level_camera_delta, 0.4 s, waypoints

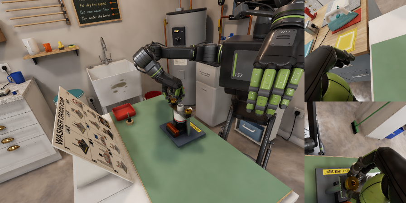R 51 342 599, -1 100 -3, 99 0 -17, 17, tips 14 30 124, 25 62 126, 7 61 126, -10 43 56, -22 42 51. L 222 192 315, 0 100 0, 65 0 76, 96, tips 15 12 123, 21 -106 124, 4 -106 125, -13 -107 122, -28 -104 102. Base. Camera 496, -6 49 87, 99 12 0

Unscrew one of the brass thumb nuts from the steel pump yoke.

R501499504502401501485t505516495i496484494m499489495r500500500l501499501 L500500501500500500500 B500500500
